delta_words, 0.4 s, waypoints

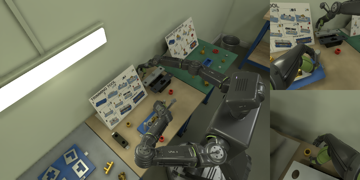R -21 1073 976, -25 93 -28, -74 1 68, 46, tips 15 16 124, 24 77 125, 6 77 125, -10 40 66, -21 39 60. L 142 1031 635, 41 80 44, 73 0 -68, 12, tips 15 -31 124, 24 -59 125, 7 -58 126, -10 -43 56, -22 -42 51. Base. Camera 1143, -5 79 60, 100 6 0

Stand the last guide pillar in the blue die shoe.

R right 0 close 1t500500500i500499500m500501500r500500500l500500500 L down 3 away 1 tipaway 0 close 12t505476491i497514494m499511495r500500500l500500500 B500500500
